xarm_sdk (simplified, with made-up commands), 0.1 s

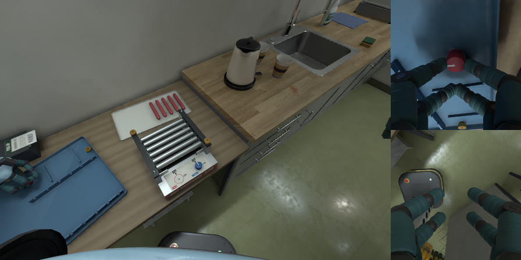R 330 -386 1069, 0 0 -100, -5 -100 0, 28, tips 18 -22 131, 19 22 131, -19 22 131, -19 -22 131. L 289 600 763, 13 -16 -98, 79 62 0, 17, tips 18 16 129, 19 -17 130, -19 -5 127, -19 4 127. Base. Camera 124 7 1346, 59 5 -81, 8 -100 0
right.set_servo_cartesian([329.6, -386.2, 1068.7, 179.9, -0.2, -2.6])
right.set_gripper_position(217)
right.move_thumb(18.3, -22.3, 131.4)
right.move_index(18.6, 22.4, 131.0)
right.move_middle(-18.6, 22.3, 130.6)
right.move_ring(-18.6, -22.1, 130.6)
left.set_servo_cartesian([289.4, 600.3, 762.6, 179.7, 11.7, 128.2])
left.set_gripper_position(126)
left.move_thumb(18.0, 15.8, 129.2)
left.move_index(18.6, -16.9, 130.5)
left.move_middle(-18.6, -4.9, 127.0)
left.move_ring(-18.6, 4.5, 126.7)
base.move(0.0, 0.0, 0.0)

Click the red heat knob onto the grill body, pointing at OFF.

right.set_servo_cartesian([329.6, -385.9, 1068.8, 180.0, -0.2, -2.6])
right.move_middle(-18.6, 22.0, 130.6)
right.move_ring(-18.6, -22.5, 130.6)
left.set_servo_cartesian([289.3, 600.5, 769.9, 179.7, 11.8, 128.2])
left.set_gripper_position(13)
left.move_thumb(18.3, -11.1, 113.9)
left.move_index(18.6, 24.6, 100.6)
left.move_middle(-18.6, 26.3, 102.1)
left.move_ring(-18.6, -26.5, 101.9)
base.move(-0.2, 0.0, 0.0)
